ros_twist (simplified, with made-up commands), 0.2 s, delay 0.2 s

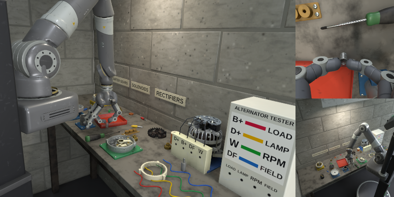R 482 95 45, 0 0 -100, -87 49 0, 9, tips 0 -20 158, 30 107 170, 0 13 160, -30 107 170. Base. Camera -317 -646 472, 82 51 -26, 53 -84 5

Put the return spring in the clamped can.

twist: {linear: {x: -0.009, y: 0.031, z: 0.125}, angular: {x: 0.00, y: -0.01, z: -0.02}}
gripper: {position: 0.000}
thumb: {thumb_x: 0.000, thumb_y: 0.000, thumb_z: 0.000}
index: {index_x: 0.000, index_y: 0.000, index_z: 0.000}
middle: {middle_x: 0.000, middle_y: 0.000, middle_z: 0.000}
ring: {ring_x: 0.000, ring_y: 0.000, ring_z: 0.000}
cmd_vel: {linear: {x: 0.000, y: 0.000}, angular: {z: 0.00}}
